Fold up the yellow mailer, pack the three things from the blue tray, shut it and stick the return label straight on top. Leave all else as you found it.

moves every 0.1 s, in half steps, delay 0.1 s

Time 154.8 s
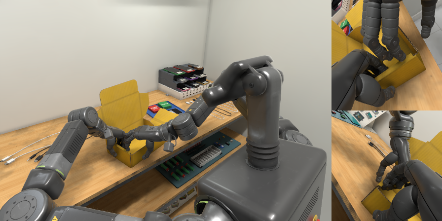C528 R478623395460591511412459524058t515508624i521576625m504586625r487586622l473588609e572571442 L459632404500600499437499422012t515466624i521439625m504439624r487439622l473438609e438600312

Ri500507500 Lt500503501l499496500
Ri500504500 Lt500502500r500500499
hold
Ri500501500 Lt500501500m500499500
R503496498 Lt500504500i500497499m500497500r500497500l500498500
R509490495 L506500499500498500500
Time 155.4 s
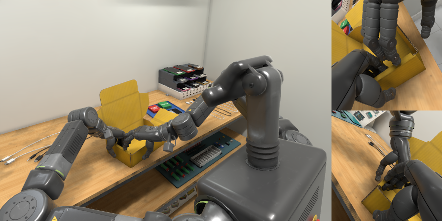C528 R478624395461591511412459524062t515508624i521585625m504586625r487586622l473588609e571571441 L459632404500600499437499422018t515469624i521437626m504437625r487436621l472433609e438600312

R514484492 L509494499500496500500i500497500m500497500l500497500
R513486495 L509470499t500504500i500496500m500496500r500496500l500496500
L507440500r500497500
R503498498 L504422500e503460512
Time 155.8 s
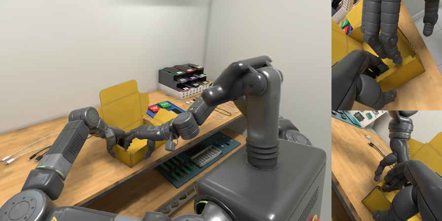C528 R480622394461591511412459524063t515508624i521586625m504586625r487586622l473588609e572569441 L460631404500600499438499421026t515473624i521433625m504433625r487432621l473430609e438600312

L498422492501500497500
L472440468502500492500
L444460442505500488500
L421476428507500484500
